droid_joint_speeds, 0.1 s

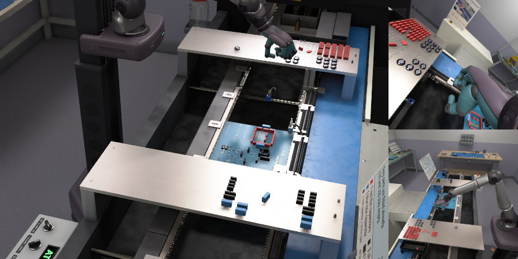R joints 18 32 8 93 13 18 -23, 646 -89 301, 4 1 -100, 100 -2 4, 15, tips 17 24 106, 18 64 107, 7 43 74, -10 40 65, -21 40 59. Torso joints 744. Base. Camera 823 -1840 1196, -22 79 -57, 96 27 1

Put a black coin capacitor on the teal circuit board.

[-0.89, 0.01, -0.55, -0.03, -0.23, -0.01, 0.68, 0.86, 0.005, 0.016, -0.001, 0.000, 0.000, 0.000, 0.000, 0.000, 0.000, 0.000, 0.000, 0.000, 0.000, 0.000, 0.000, 0.000, 0.000, 0.000, 0.00]
